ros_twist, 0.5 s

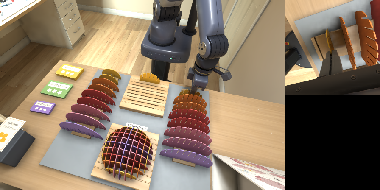R 421 202 929, -1 0 -100, 100 0 -1, 1. Base. Camera 879 85 1441, -59 -14 -80, -25 97 2

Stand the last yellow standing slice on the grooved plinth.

twist: {linear: {x: 0.002, y: -0.007, z: 0.064}, angular: {x: 0.01, y: 0.00, z: 0.00}}
gripper: {position: 0.000}
cmd_vel: {linear: {x: 0.000, y: 0.000}, angular: {z: 0.000}}
